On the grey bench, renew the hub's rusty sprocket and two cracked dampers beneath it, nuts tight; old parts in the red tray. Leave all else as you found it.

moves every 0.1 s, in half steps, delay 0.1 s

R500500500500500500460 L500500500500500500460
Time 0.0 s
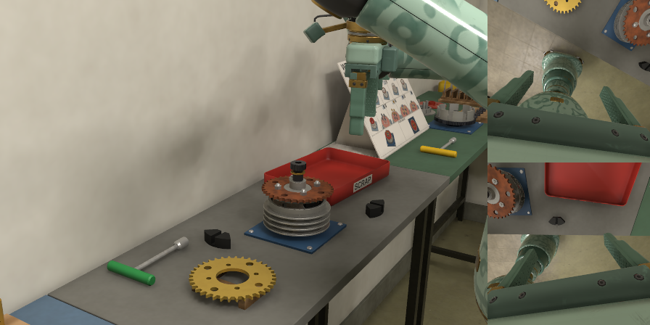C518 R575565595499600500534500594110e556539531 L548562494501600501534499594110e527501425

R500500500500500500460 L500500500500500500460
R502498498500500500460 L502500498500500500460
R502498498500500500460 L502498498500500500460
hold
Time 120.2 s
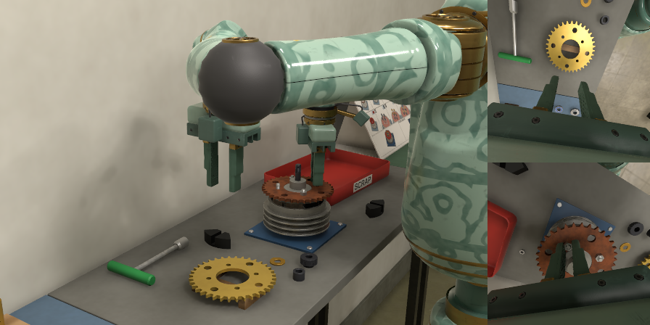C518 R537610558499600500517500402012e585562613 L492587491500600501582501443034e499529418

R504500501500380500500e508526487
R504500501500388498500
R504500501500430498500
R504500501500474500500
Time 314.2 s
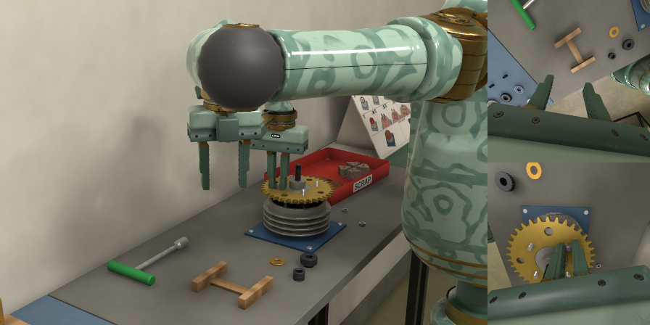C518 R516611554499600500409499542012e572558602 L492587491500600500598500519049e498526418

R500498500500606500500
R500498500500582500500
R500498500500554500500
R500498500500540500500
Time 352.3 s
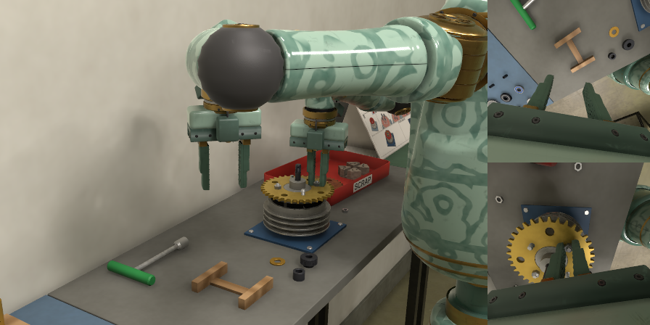C518 R537611558500600500594500466012e588574608 L492587491500600500598500519049e498526418

R500500500500604500500e494480511
R500500500500610500500
R500500500500612500500
R500500500502612498500e492478511
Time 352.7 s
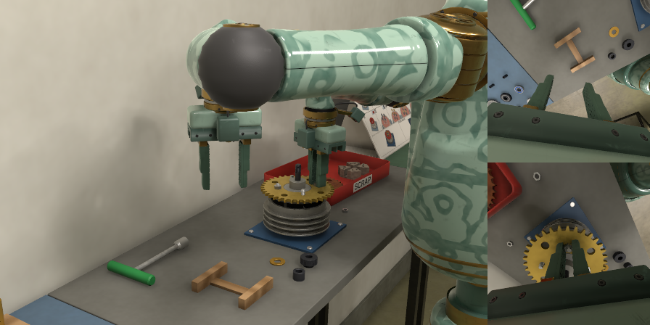C518 R537611558499600499545500411012e587570610 L492587491500600500598500519049e498526418

R500500500500610498500
R500500500500610500500
R500500502502612500500
R500500502502612500500e493480507
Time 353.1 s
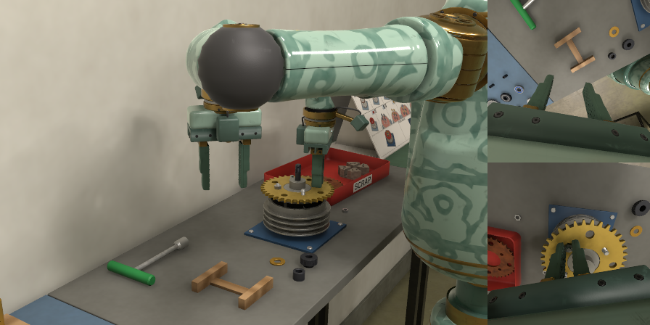C518 R537611558500600500476499403012e586565612 L492587491500600500598500519049e498526418

R500500502500610500500
R500500500500610500500
R500500500500612500500e493480505
R500500500500612500500
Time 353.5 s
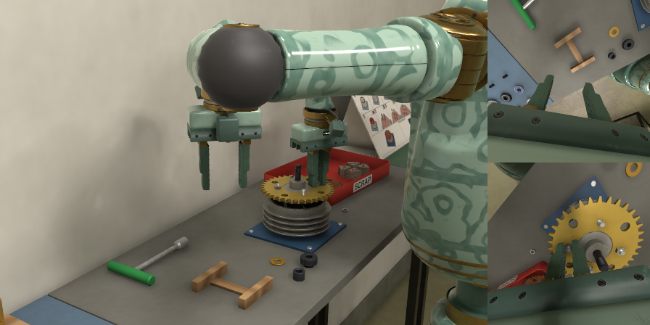C518 R537611558499600500413499451012e584561614 L492587491500600500598500519049e498526418

R500500502500612498500
R502500502500612498500e493480505
R502500500500612500500
R502500500500610500500
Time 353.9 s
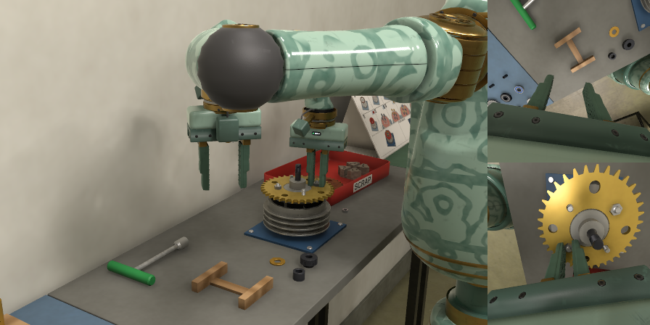C518 R537611558499600500409499540012e583556615 L492587491500600500598500519049e498526418

R502500500500610498500
R502500500500612498500e496482501
R502500500500612500500
R502500498500612500500
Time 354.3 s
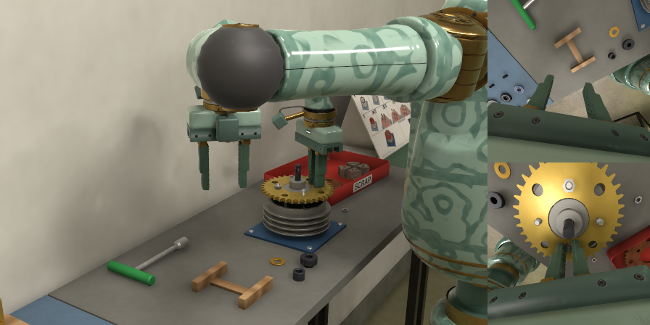C518 R537611558499600500467500594012e581552616 L492587491500600500598500519049e498525418

R502500498500610500500
R502500500500610498500e495482503
R502500500500612500500
R500500500500460502500
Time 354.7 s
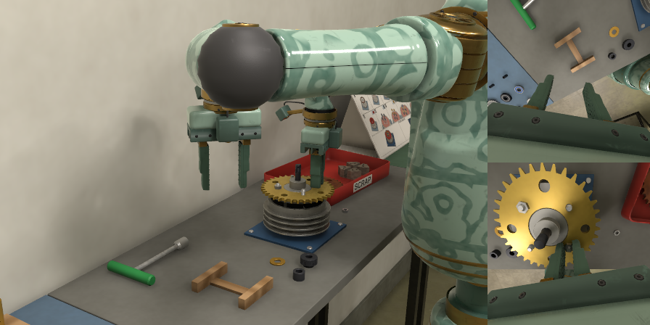C518 R537612558500600500545500589014e580547616 L492587491500600500598500519049e498525418

R500498500500412500504
R500498500500446500500
hold
hold
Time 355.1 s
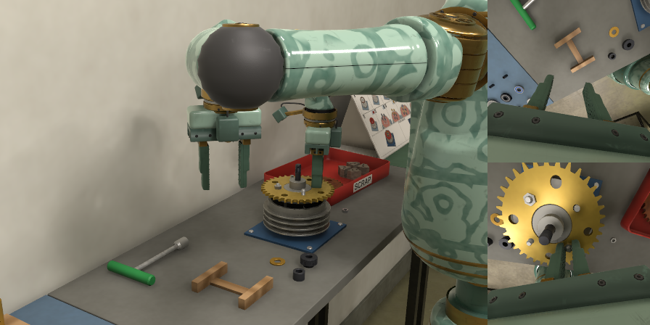C518 R537612558499600500518500598012e580548616 L492587491500600500598500519049e498525418

R500498500500500500511
hold
hold
hold
R500490498
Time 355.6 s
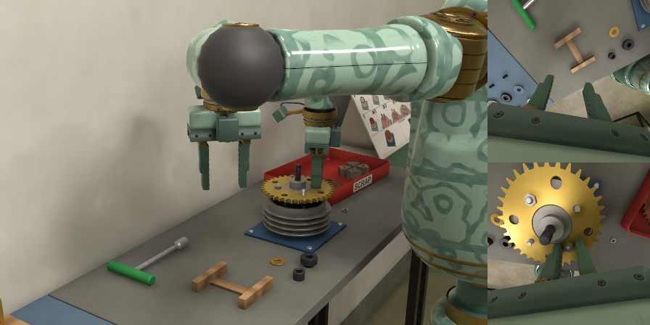C518 R537611558499600500518500598023e580548616 L492587491500600500598500519049e498525418

R500470498
R502454500
R502450500
R507460509500478500500
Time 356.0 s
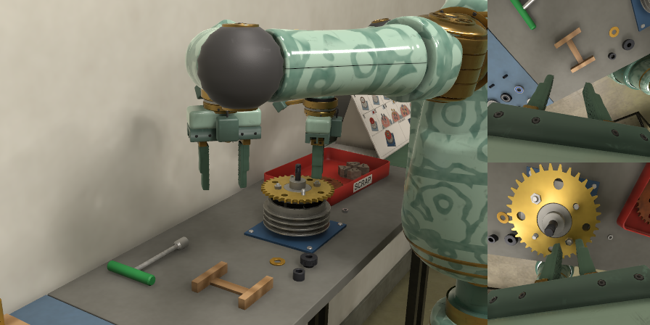C518 R537606558499600500518500598023e580544617 L492587491500600500598500519049e498525418

R518478523500436500500
R531502536500406500500e542528529
R539522543500398500500e554546529
R539536545502396500500e560552528
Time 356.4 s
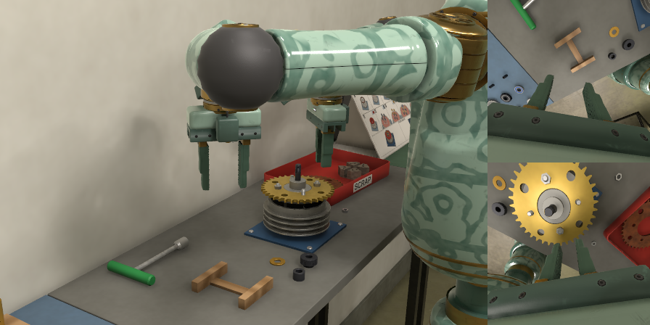C518 R541602564499600500470500595023e584543621 L492587491500600501598500519049e498525418

R537542545502396500500e561550522
R537544543502396500500e564550519
R536546542500394500500
R534548540500394500500
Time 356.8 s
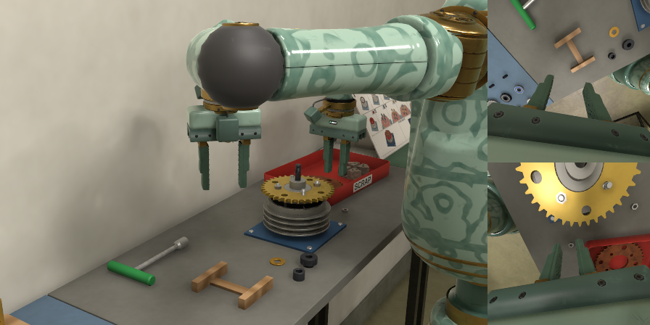C518 R549611573499600500412499548023e598554626 L492587491500600501598500519049e498525418

R532550538502394500500
R527550531502396500500
R519546521502396500500
R512540512502418500500
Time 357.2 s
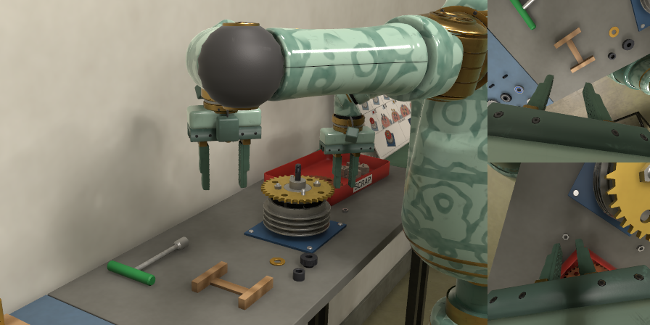C518 R555622581499600500404499474023e610562628 L492587491500600501598500519049e498525418

R505538505500460500500
R502532502500490500500
R500520500
R500510500
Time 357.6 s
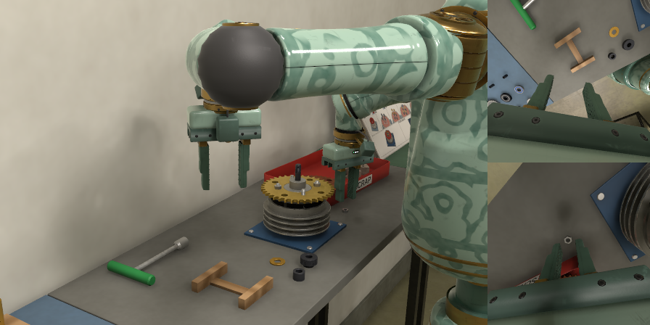C518 R556629582499600500415499448023e613567627 L492587491500600500598500519049e498525418

R500504498
hold
hold
hold
R502506500
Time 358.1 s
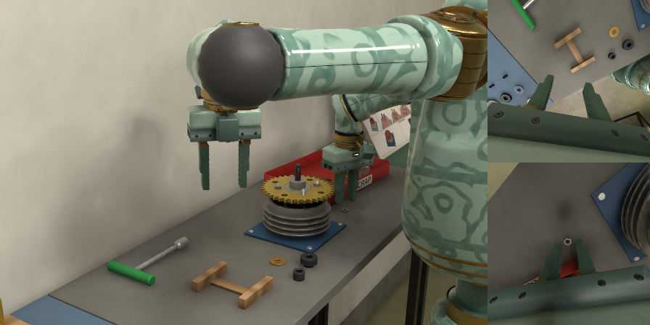C518 R556630582499600500414499448023e614567626 L492587491500600500598500519049e498525418

R504516503500498500500
R502524502
R502526502
R500520500
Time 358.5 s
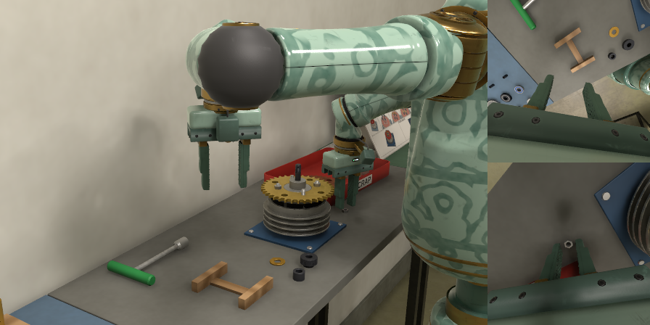C518 R556634582499600500415500448023e614569625 L492587491500600500598500519049e498525418

R500512498
hold
R502500500500500500486
hold
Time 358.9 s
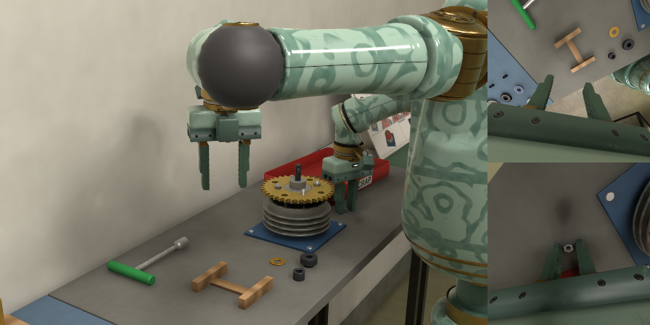C518 R556636582499600500415499448023e615570625 L492587491500600500598500519049e498525418

hold
R500500500
hold
R500500500500500500497
R500500500500500500505
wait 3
R500480500
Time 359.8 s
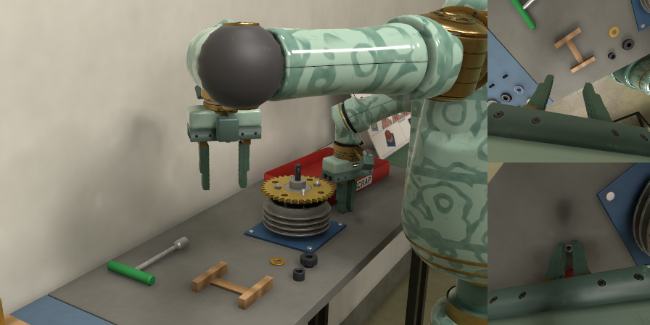C518 R556636582499600500415500448012e615570625 L492587491500600500598500519049e498525418

R500456498500494500500
R493432491500458500500e484474512
R487418482500420500500
R477414468500400500500
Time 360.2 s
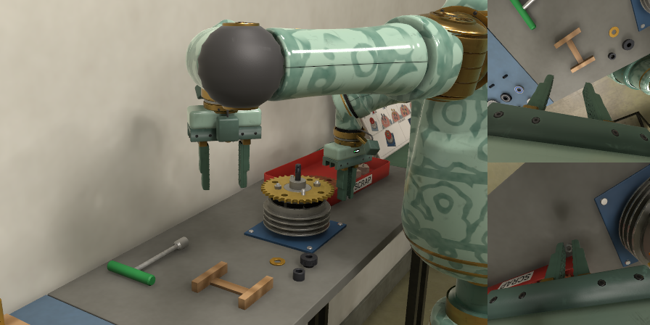C518 R555626581499600500427499431012e613567626 L492587491500600500598500519049e498525418

R467416456500396498500
R459422444500396498500
R452428437500396500500
R448436433500396500500e416482458
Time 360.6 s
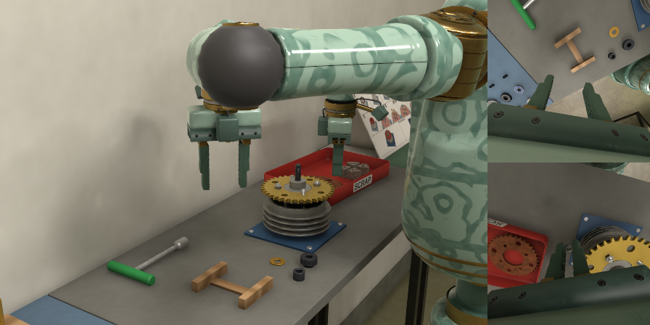C518 R548608571499600500495500400012e600559625 L492587491500600500598500519049e498525418

R447440428500396500500e417488448
R446448424500396500500
R444456424500396502500
R449478431500398502500
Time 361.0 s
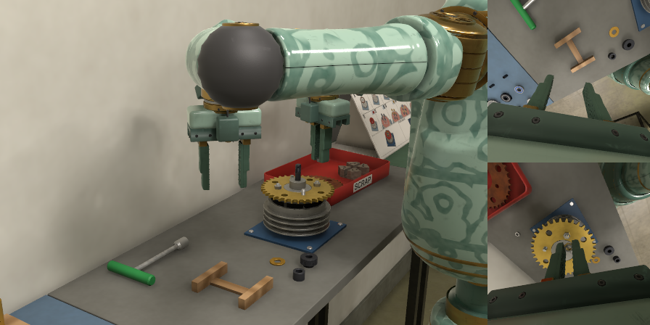C518 R538598558500600501559501419012e581555614 L492587491500600500598500519049e498525418

R457498442500404500500
R475524467500438500500e487546453
R491542490
R502546502
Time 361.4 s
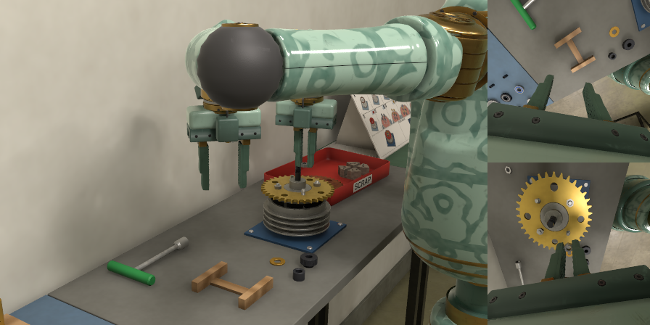C518 R529596545500600501596500470012e572559601 L492587491500600500598500519049e498525418

R504536503
R502526500
R500516498
R500508500
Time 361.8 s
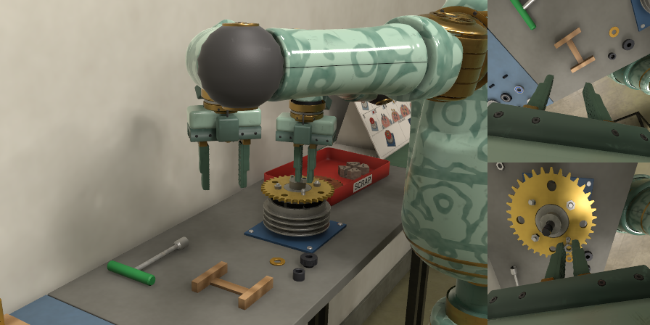C518 R529605546499600501596501471012e575566600 L492587491500600500598500519049e498525418

hold
hold
hold
R500500500
R500504500
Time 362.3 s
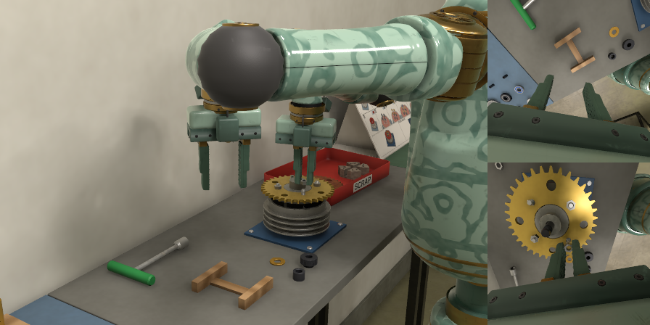C518 R529606546499600501596501471012e576567599 L492587491500600500598500519049e498525418

R500508500498500500500
R500510500
R502510500
R502508498
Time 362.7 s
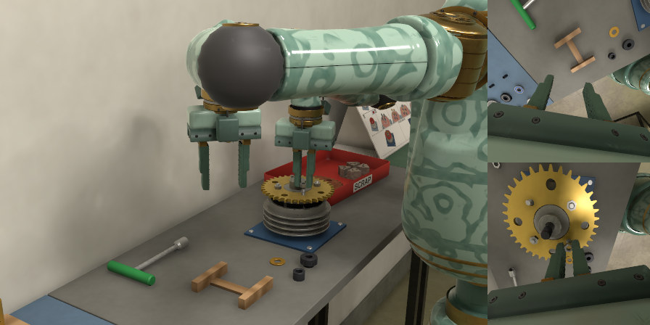C518 R529607546499600500596501471012e576569599 L492587491500600500598500519049e498525418

R500508500
R500508500
R500508500
R500498500
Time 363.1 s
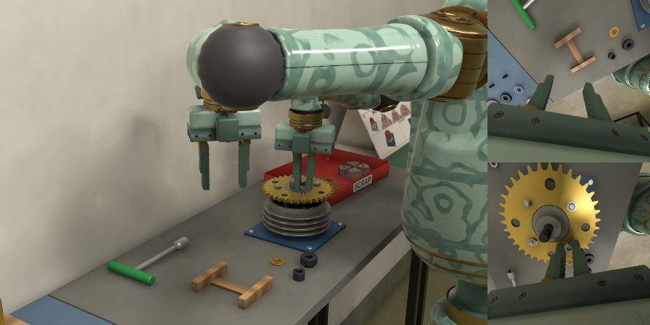C518 R529609546499600500596501471012e577570598 L492587491500600500598500519049e498525418

hold
hold
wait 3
R502500498
hold
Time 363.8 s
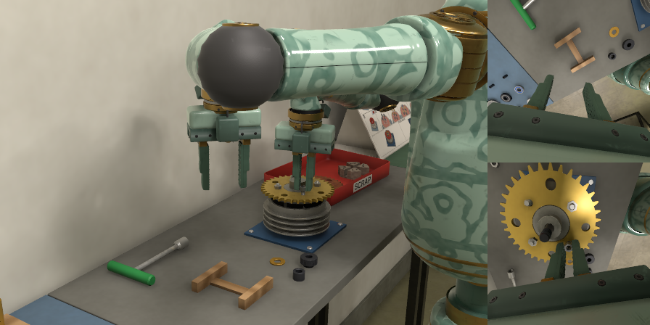C518 R529609546499600500596501471012e577570598 L492587491500600500598500519049e498525418

R504500499
hold
R504500501
R502500502
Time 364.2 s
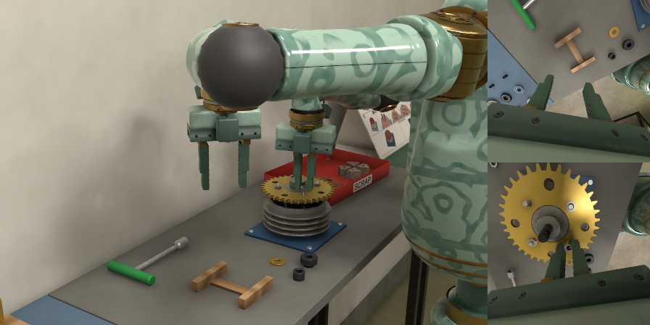C518 R529609546499600500596501471012e577570599 L492587491500600500598500519049e498525418

R500500502
R498500502
hold
R498500500
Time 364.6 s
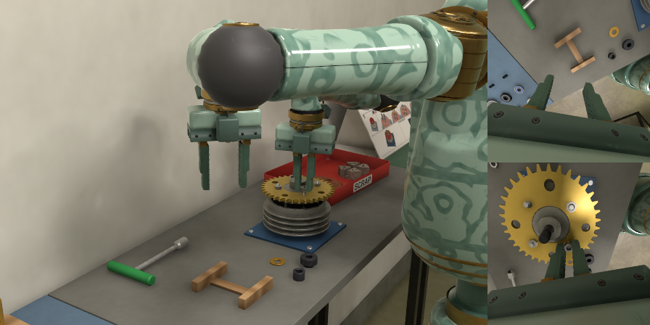C518 R529609546499600500596500471012e577570599 L492587491500600500598500519049e498525418

R498500498
hold
R501500496
hold
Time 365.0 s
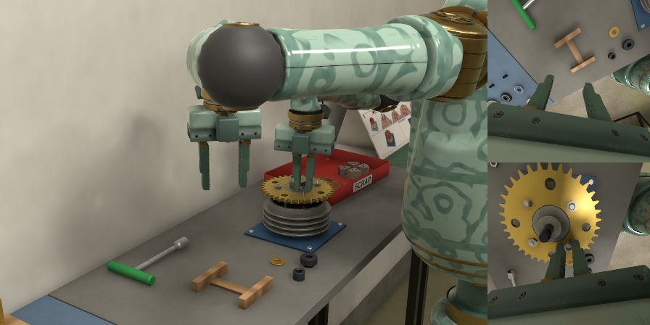C518 R529609546499600500596500471012e577570598 L492587491500600500598500519049e498525418

R503498496
R504498499
hold
R502500500
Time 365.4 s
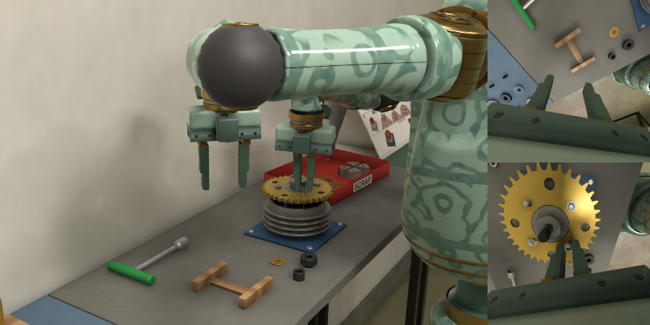C518 R529609546499600500596501471012e577570598 L492587491500600500598500519049e498525418

R500502500
R500506500
R500508500
hold
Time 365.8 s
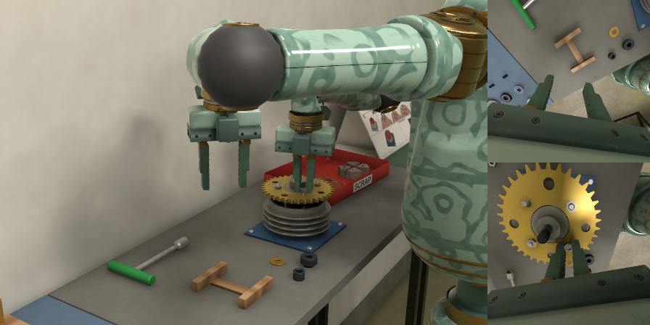C518 R529610546499600500596500471012e577571598 L492587491500600500598500519049e498525418

hold
R500504500500548500500
R500504500500596500500
R500504500500618500500e494482511
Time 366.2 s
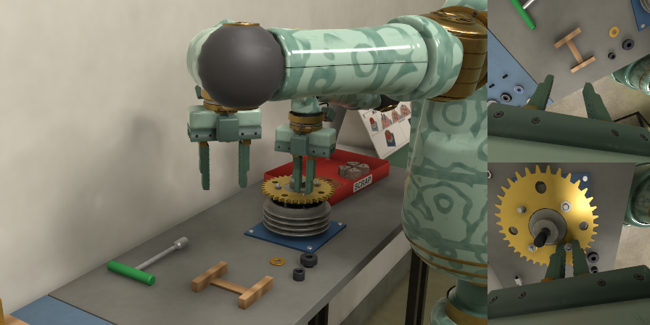C518 R529610546499600500591501459012e577570599 L492587491500600500598500519049e498525418

R502504500500620500500
R502504500500622500500
R502504500500622498500e492478509
R502504500500622498500
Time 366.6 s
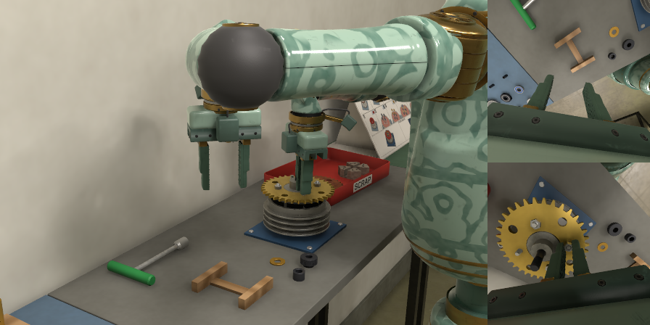C518 R529610546499600500518500402012e576565601 L492587491500600500598500519049e498525418

R502504498500622498500
R502504498500622500500e495480507
R502504498500622500500
R502504498498620500500
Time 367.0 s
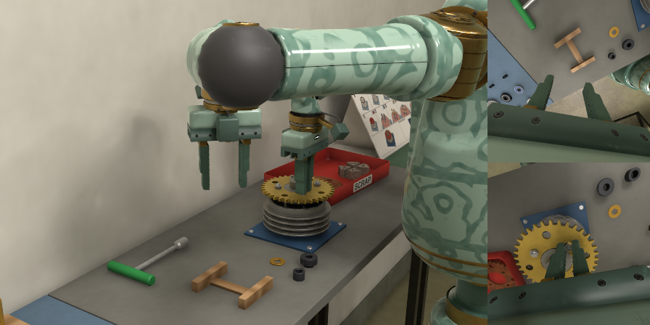C518 R529610546499600500435499424012e574560603 L492587491500600500598500519049e498525418

R500504498498620500500e493480505
R500502498498620498500
R500502498500622498500
R500502498500622500500e494480501
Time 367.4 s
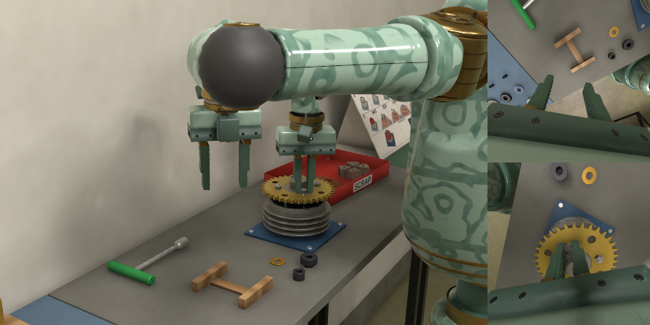C518 R529610546499600500400499501012e572555604 L492587491500600500598500519049e498525418

R500502498500620500500
R500502498498622500500
R500502498498622500500
R500502498500622500500e494480501
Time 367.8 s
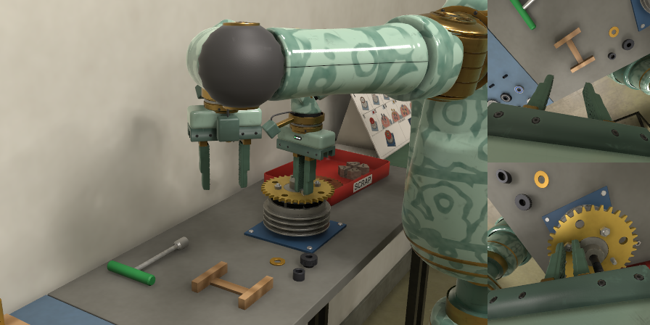C518 R529610546499600500437499578012e571550605 L492587491500600500598500519049e498525418

R500502498500620500500
R500502498500620500500
R500502498500620500500
R500502498498622500500e494482497
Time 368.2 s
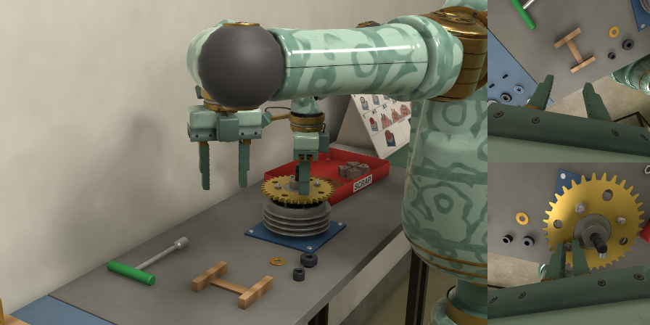C518 R529611546499600501519500598012e569544605 L492587491500600500598500519049e498525418

R500502498498614500500
R500502498500572500500
R500502498500528500500
hold
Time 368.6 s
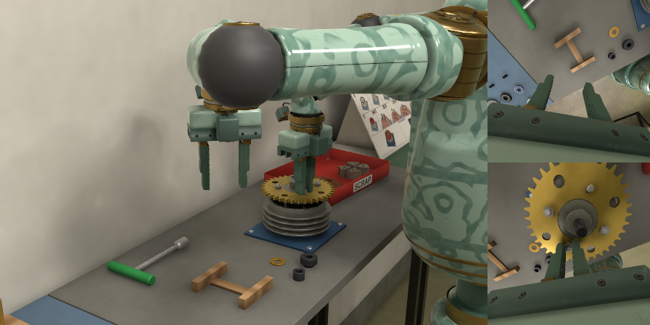C518 R529611546499600501575500567012e568540605 L492587491500600500598500519049e498525418

hold
R500500500500500500500
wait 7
R500500500500500500510
R500500500500500500509
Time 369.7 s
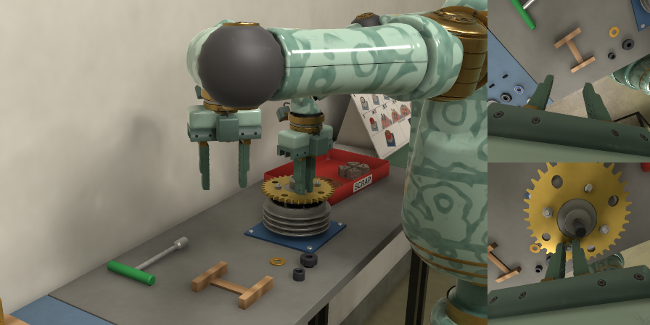C518 R529611546499600500575500566012e568540605 L492587491500600500598500519049e498525418

hold
R502500500500468500500
R502500498500422500500
R500500498500392500500
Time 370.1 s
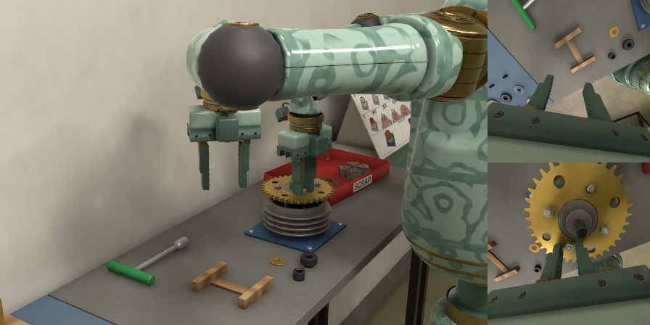C518 R529611546499600500569500572021e568540605 L492587491500600500598500519049e498525418

R500500500500382500500
R500500500500382502500e508530501
R502500500500382502500
R502500500500380500500
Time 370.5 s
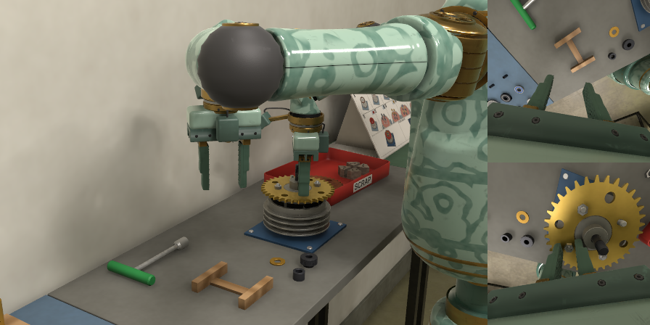C518 R529611546499600500494500600021e570546605 L492587491500600501598500519049e498525418

R500498500502380500500
R500498500502382500500e507528495
R500500500500382500500
R502500500500382500500
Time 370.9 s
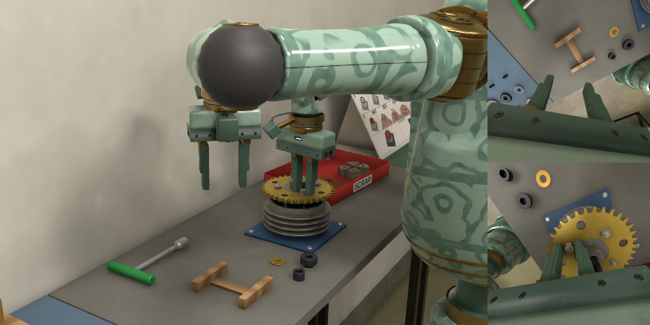C518 R529611546499600500420499559021e571551605 L492587491500600501598500519049e498525418

R502500500500380500500
R500498500500380502500
R500500498500382502500e507528493
R500498500502382502500
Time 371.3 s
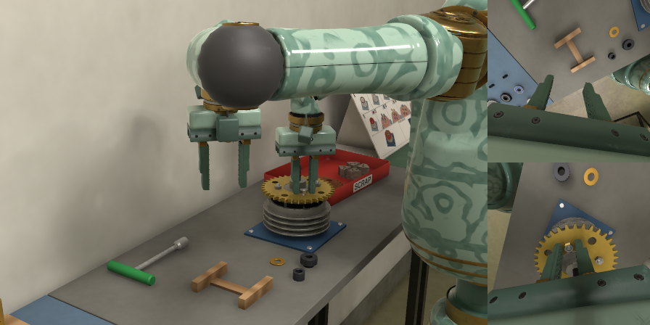C518 R529611546499600500403499476021e573556604 L492587491500600500598500519049e498525418

R502500500502382500500
R502500500500382500500e508526491
R500500500500382500500
R500500500500380500500
